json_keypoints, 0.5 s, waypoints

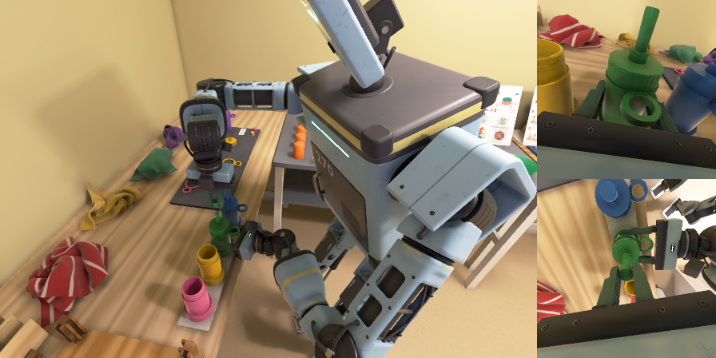R 405 -98 211, -1 0 -100, -88 48 1, 19. L 406 -98 72, 78 -60 -17, -61 -80 0, 57. Base. Camera 445 464 718, -26 -75 -61, -95 32 1
{"right": {"points": [405.3, -98.4, 331.4, 421.7, -107.8, 211.2, 387.4, -89.1, 211.5]}, "left": {"points": [311.9, -26.1, 92.0, 382.6, -128.4, 71.5, 429.4, -67.0, 71.8]}, "base": [0.0, 0.0, 0.000]}

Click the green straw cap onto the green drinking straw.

{"right": {"points": [405.4, -98.5, 321.4, 417.4, -105.5, 201.3, 391.7, -91.3, 201.5]}, "left": {"points": [311.7, -26.2, 92.2, 384.9, -124.9, 71.3, 426.0, -71.4, 71.5]}, "base": [0.5, 0.3, 0.000]}
